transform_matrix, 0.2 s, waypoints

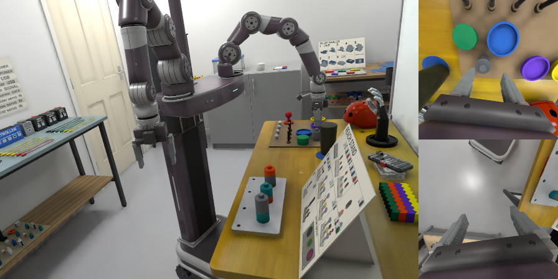R 174 -444 982, 0 -1 -100, 78 62 -1, 94. L 397 414 842, 1 1 -100, -20 98 1, 58. Base. Camera 850 -964 1364, -61 70 -37, 79 60 -13
right matrix: -0.622 0.783 0.000 0.174 0.783 0.622 -0.009 -0.444 -0.007 -0.005 -1.000 0.982; gripper: 0.094
left matrix: -0.979 -0.202 0.008 0.397 -0.202 0.979 0.010 0.414 -0.010 0.008 -1.000 0.842; gripper: 0.058
base: 0.000 0.000 0.000

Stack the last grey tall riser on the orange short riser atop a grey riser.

right matrix: -0.622 0.783 0.001 0.174 0.783 0.622 -0.007 -0.444 -0.006 -0.004 -1.000 0.982
left matrix: -0.989 -0.151 0.008 0.395 -0.150 0.989 0.011 0.398 -0.010 0.009 -1.000 0.842
